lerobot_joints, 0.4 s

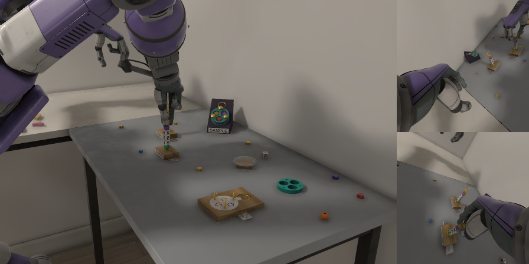R joints 169 30 -140 119 99 -19 24, 483 -32 899, 0 -1 -100, 59 81 -1, 5, tips 15 37 124, 24 57 124, 6 57 125, -10 42 56. L joints 120 87 -60 120 96 -76 11, 450 320 1000, 0 0 -100, -92 39 0, 36, tips 15 -21 125, 24 -72 125, 6 -72 125, -10 -40 66. Torso joints 303. Base. Camera 98 -922 1214, 45 83 -34, 88 -47 0
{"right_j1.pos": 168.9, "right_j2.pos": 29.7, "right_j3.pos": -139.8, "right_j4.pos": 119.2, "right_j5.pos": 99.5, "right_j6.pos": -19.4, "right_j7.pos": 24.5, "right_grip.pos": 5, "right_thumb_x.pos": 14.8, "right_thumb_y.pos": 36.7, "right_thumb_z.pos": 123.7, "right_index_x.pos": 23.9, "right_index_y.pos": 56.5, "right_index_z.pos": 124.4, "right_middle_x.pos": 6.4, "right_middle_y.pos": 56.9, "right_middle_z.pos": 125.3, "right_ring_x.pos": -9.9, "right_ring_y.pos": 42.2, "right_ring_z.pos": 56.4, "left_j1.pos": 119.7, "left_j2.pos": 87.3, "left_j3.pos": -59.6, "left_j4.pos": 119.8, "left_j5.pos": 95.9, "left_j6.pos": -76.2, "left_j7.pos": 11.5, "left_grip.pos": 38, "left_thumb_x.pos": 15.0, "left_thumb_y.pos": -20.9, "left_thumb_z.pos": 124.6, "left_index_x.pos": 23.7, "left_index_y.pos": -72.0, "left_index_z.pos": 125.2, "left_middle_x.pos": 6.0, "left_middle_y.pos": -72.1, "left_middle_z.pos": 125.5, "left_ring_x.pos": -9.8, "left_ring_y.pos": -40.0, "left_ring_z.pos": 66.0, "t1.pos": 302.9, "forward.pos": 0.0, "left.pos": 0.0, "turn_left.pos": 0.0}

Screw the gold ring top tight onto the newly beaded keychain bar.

{"right_j1.pos": 165.6, "right_j2.pos": 30.7, "right_j3.pos": -132.1, "right_j4.pos": 124.9, "right_j5.pos": 69.7, "right_j6.pos": -36.3, "right_j7.pos": 71.7, "right_grip.pos": 0, "right_thumb_x.pos": 17.2, "right_thumb_y.pos": 50.8, "right_thumb_z.pos": 118.1, "right_index_x.pos": 21.7, "right_index_y.pos": 50.1, "right_index_z.pos": 122.1, "right_middle_x.pos": 5.5, "right_middle_y.pos": 48.8, "right_middle_z.pos": 121.8, "right_ring_x.pos": -9.9, "right_ring_y.pos": 42.2, "right_ring_z.pos": 56.3, "left_j1.pos": 119.6, "left_j2.pos": 87.3, "left_j3.pos": -59.7, "left_j4.pos": 119.9, "left_j5.pos": 95.9, "left_j6.pos": -76.0, "left_j7.pos": 11.5, "left_grip.pos": 38, "left_thumb_x.pos": 15.1, "left_thumb_y.pos": -21.5, "left_thumb_z.pos": 124.7, "left_index_x.pos": 23.7, "left_index_y.pos": -72.0, "left_index_z.pos": 125.3, "left_middle_x.pos": 6.0, "left_middle_y.pos": -72.2, "left_middle_z.pos": 125.4, "left_ring_x.pos": -9.8, "left_ring_y.pos": -40.0, "left_ring_z.pos": 66.1, "t1.pos": 303.7, "forward.pos": -0.1, "left.pos": 0.0, "turn_left.pos": 0.0}
